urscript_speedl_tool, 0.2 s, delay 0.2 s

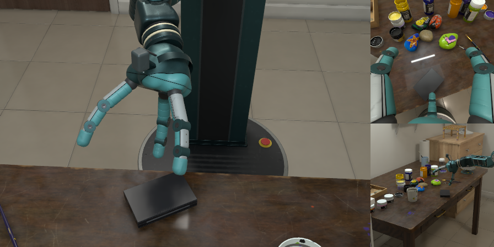R -63 454 417, -25 70 -67, -69 36 63, 148, tips 0 -84 152, 73 42 153, -74 43 152. Camera 606, 0 69 72, 100 0 0

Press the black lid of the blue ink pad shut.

speedl(in_tool([0.011, -0.004, -0.056, 0.00, 0.00, 0.00]), a=5)
rq_move(0)
set_thumb([0.000, 0.000, 0.000])
set_index([0.000, 0.000, 0.000])
set_middle([0.000, 0.000, 0.000])
